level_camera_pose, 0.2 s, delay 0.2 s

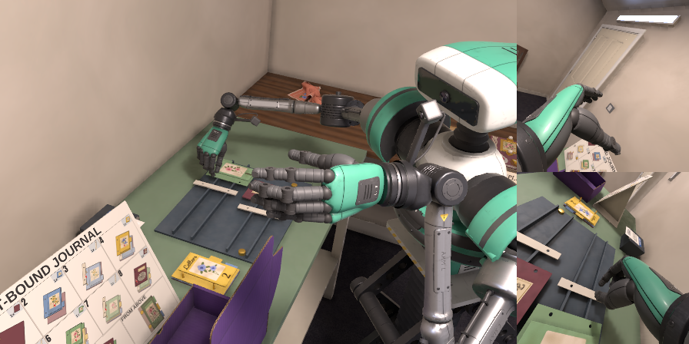R -84 892 1313, -1 100 0, -47 -1 -88, 2, tips 15 35 124, 16 59 125, 6 43 74, -10 40 66, -21 39 60. L 51 370 564, -89 11 44, 45 22 86, 96, tips 15 12 123, 21 -106 124, 4 -106 125, -13 -107 122, -28 -104 102. Base. Camera 979, 3 56 83, 100 -6 0
R479723578499600500453499412002t500500500i500500500m500500500r500500500l500500500 L513592391411511544545522586096t500500500i500500500m500500500r500500500l500500500 B500500500

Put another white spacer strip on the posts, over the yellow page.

R479729578499600500453499412002
